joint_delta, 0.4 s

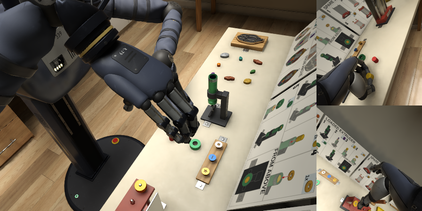R joints 106 40 -70 94 -106 97 -131, 578 -188 1194, 0 0 -100, 100 0 0, 96, tips 15 -12 123, 21 106 124, 4 106 125, -13 107 122, -28 104 102. L joints 59 42 -79 119 43 -61 39, 467 61 829, 0 0 -100, -77 64 0, 5, tips 18 -32 107, 18 -60 109, 7 -44 66, -10 -41 58, -21 -40 53. Torso joints 655. Camera 736 -403 1489, -41 56 -72, 88 45 -15

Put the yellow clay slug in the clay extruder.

R499500500501500499501500 L585514549529617435480495t500494497i501509496m500499497r500500498l500498498 T501
